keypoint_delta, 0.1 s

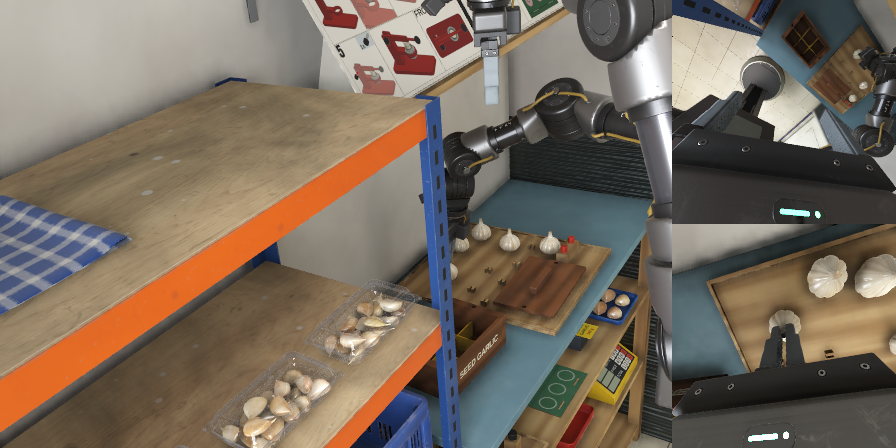R 155 895 1518, -13 99 10, 60 0 80, 7. L 199 348 1103, 0 100 0, 17 0 99, 110. Base. Camera 1811, -6 45 89, 99 12 0

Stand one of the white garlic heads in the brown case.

R500477499504501506495501495 L500500500
